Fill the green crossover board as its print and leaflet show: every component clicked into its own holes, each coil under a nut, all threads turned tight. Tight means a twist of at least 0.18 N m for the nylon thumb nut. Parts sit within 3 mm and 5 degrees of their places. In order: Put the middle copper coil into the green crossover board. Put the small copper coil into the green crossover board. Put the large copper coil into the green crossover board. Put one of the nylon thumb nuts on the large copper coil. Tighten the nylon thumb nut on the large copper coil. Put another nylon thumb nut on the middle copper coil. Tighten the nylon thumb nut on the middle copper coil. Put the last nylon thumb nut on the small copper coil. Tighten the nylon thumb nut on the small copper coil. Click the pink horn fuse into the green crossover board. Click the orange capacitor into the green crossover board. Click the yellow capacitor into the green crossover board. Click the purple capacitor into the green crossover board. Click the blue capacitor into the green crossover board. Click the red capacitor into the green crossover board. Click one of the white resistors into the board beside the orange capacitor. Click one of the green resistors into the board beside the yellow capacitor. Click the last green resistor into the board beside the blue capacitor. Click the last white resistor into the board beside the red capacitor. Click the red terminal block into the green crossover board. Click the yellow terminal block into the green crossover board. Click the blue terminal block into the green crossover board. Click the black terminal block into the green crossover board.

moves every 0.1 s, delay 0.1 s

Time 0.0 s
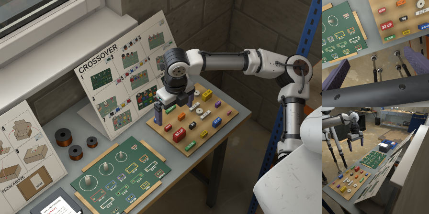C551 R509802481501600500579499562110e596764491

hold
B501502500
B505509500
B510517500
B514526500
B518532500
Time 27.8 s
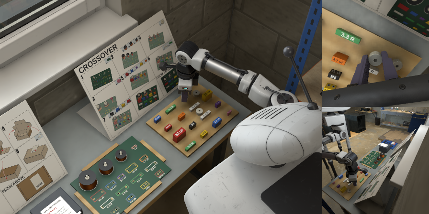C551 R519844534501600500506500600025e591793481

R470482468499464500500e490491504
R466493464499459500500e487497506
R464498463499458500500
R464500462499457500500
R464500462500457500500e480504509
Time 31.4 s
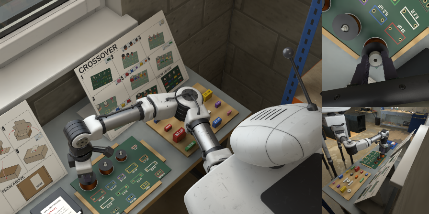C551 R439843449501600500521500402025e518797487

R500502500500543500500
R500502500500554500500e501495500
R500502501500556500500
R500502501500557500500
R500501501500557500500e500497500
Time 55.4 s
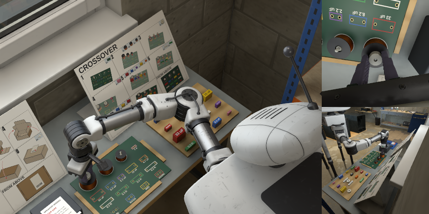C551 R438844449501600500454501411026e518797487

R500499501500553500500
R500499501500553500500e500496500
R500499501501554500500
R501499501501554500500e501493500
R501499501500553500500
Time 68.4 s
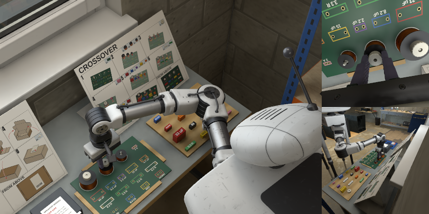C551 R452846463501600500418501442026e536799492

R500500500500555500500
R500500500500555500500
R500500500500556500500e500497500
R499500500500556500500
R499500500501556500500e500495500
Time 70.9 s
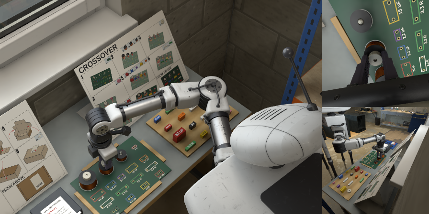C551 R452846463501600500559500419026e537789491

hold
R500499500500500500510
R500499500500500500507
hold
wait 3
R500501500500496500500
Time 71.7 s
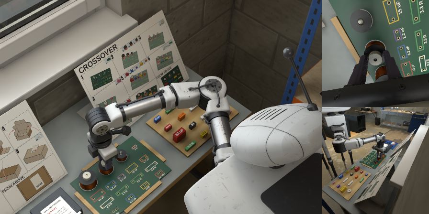C551 R452846463501600500559500419033e537788491

R500501500500477500500e500500500
R500500500500456500500
R500500500500445500500
R500500500500443500500e498505500
R500500500500443499500
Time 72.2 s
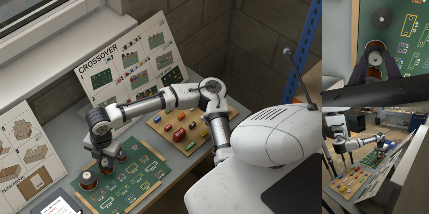C551 R452846463501600500596499470033e537790491

R500500500500443500500
R500501500500443500500e499505500
R500500500500443500500
R500500500500443500500e499504500
R500500500500443500500
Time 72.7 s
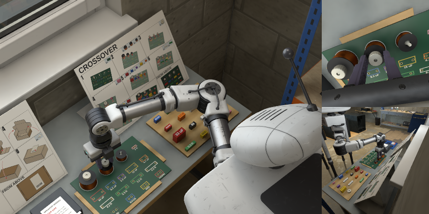C551 R452846463501600500573499568033e537793492

R500500500500443500500e499503500
R500500500500443500500
R500500500500443499500
R500500500500443499500e498504500
R500500500500443500500
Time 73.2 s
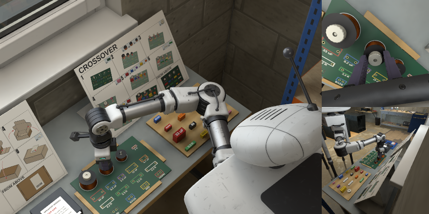C551 R452846463501600500478500597033e536796492

R500500500500444500500e500501500
R500501500500444500500
R500500500500443500500e500502500
R500500500500443500500
R501500500500443500500e500503500
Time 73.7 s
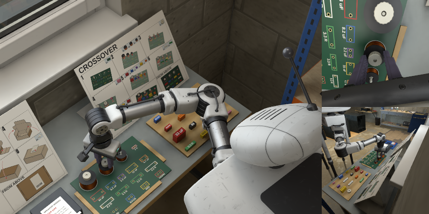C551 R452846463501600500405501530033e536797492

R500500500499443500500
R500500500500443500500e499502500
R500500500500443500500
R500500500500443500500e499499500
R500500500500443500500
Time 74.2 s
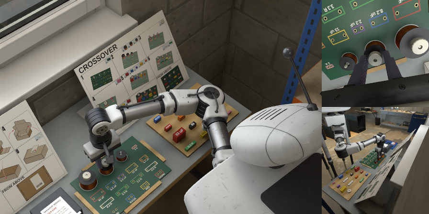C551 R452846463501600500426501432033e536799492

R500500500500443500500
R500500500499443500500e500502500
R500500500499447500500
R500500500500466500500
R500500500
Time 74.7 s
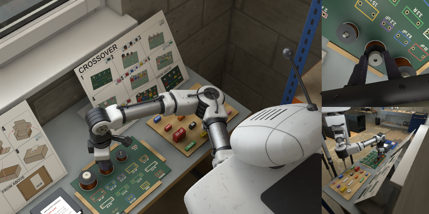C551 R452846463501600500516500401033e536800492

hold
R500500500500500500484
R500500500
hold
hold
hold
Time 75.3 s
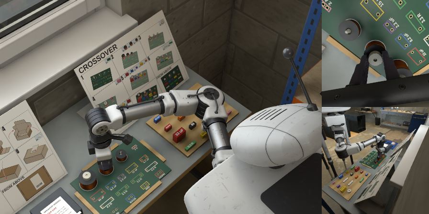C551 R452846463501600500521500402026e536800492

hold
R500500500500504500500
R500500500500523500500e500497500
R500500500500544500500
R500500500500555500500e500497500
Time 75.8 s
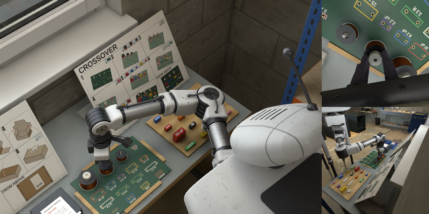C551 R452846463501600500498500400026e536800492

R500500500500557500500
R500500500500557500500e501496501
R500500500500557500500
R500500500501557500500e500497500
R500500500501557500500
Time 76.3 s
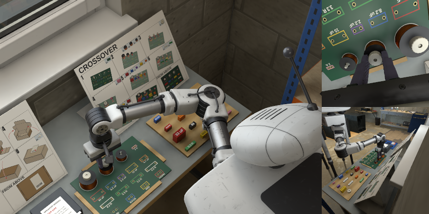C551 R452846463501600500418501442026e536799492

R500500500500557500500
R500500500500557500500
R500500500500557500500
R500500500500557500500
R500500500500557500500
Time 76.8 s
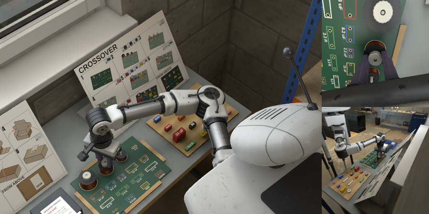C551 R452846463501600500414500551026e536800492

R500500500500557500500
R499500500500557500500
R499500500500557500500
R499499500500557500500
R500499500500557500500
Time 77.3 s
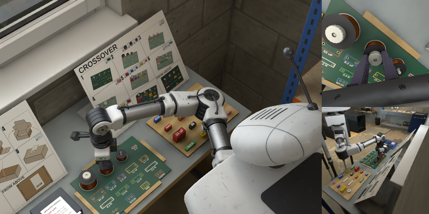C551 R452846463501600500501500600026e536802492

R500499500500557500500
R500499500500557500500
R500499500500557500500
R500499500500558500500
R500499500500558500500
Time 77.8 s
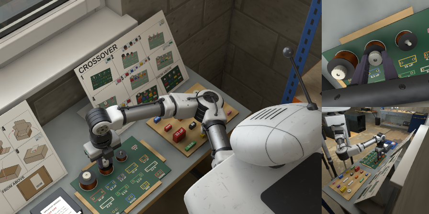C551 R452846463500600500587500549026e535805491

R500499500500557500500
R500499500500557500500
R500499500500557500500
R500499500500557500500
R500499500500553500500
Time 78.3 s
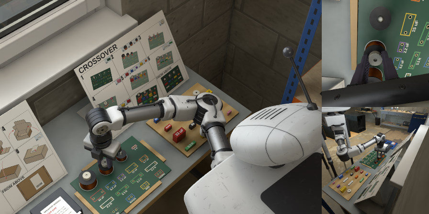C551 R452846463500600500586500449026e535808491

R500499500500534500500
Re508429502
hold
hold
R500499500500500500510
R500499500500500500507
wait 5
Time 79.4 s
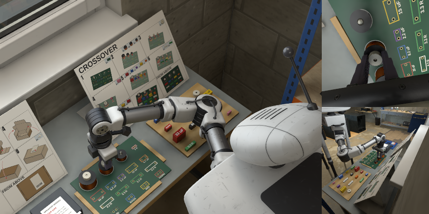C551 R452846463500600500559500419026e534810491

hold
hold
hold
R500500500500487500500e503484502
R500500500500465500500e504464503
R500499501500450500500e503471502
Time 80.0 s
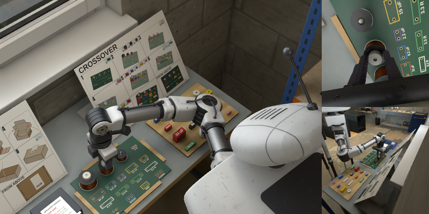C551 R452846463500600500564500424033e535807491

R501499501500444500500
R500500500500443500500e500500500
R500500500500443500500
R500500500500443499500
R500500500500443499500e500502500
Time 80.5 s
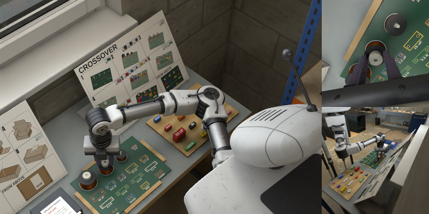C551 R452846463500600501599500512033e536800492

R500500500500443500500
R500500500500443500500e500498500
R500502500500443500500
R500500500500443500500
R500499500500443500500e500501500
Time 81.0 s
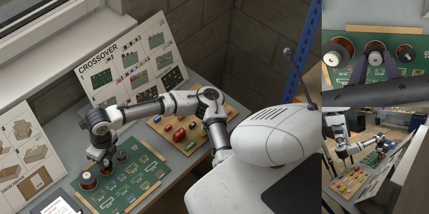C551 R452846463501600501539499592033e536801492

R500500500500443499500
R500500500500443499500e499497500
R500500500500443500500
R500500500500443500500
R500500500500443500500e500501500
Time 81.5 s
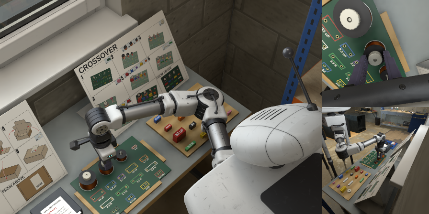C551 R452846463501600500440500580033e535801492

R500500500500443500500
R500500500500443500500e500498500
R500500500500443500500
R500500500500444500500
R500500500500444500500e500501500
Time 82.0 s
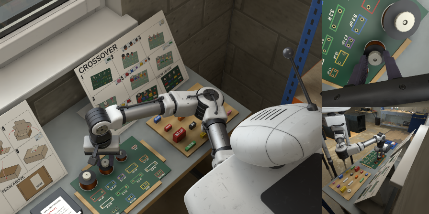C551 R452846463501600500401501488033e535802492

R500500500500443500500
R500500500500443500500e500498500
R500500500500443500500
R500500500500443500500
R500500500500443500500e501501500
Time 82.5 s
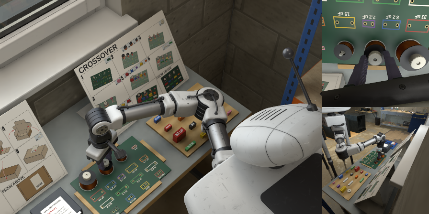C551 R452846463501600501460501408033e535802492

R500500500500455500500
R500500500500478500500
hold
hold
R500499500500500500484
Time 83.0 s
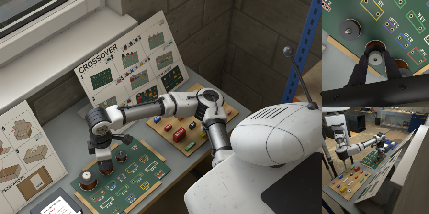C551 R452846463500600500520500402033e535803491

hold
hold
hold
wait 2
R500500500500513500500
R500500500500535500500e499497500
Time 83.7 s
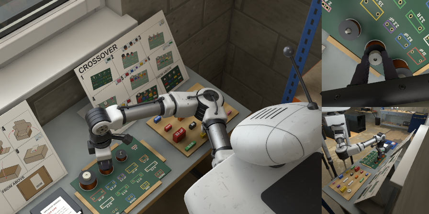C551 R452846463500600500521500402025e535803491

R500500500500551500500
R500500500500556500500
R500500500500556500500e500499500
R500500500500557500500
R500500500500557500500e500498500
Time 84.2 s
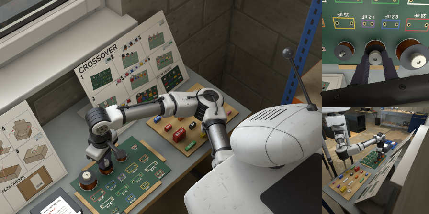C551 R452846463501600500440501420025e535802492

R500500500500557500500
R500500500500557500500e500498500
R500500500500557500500
R500500499500557500500e500497500
R500500499500557500500
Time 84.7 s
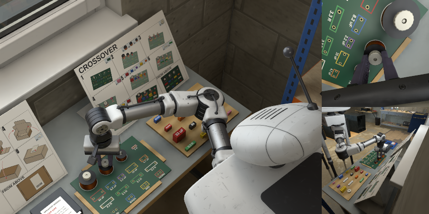C551 R452846463501600500401501512025e536802492

R500500500500557500500
R499500500500557500500e499498500
R499500500500557500500
R499500500501557500500
R499500500501557500500e499497500
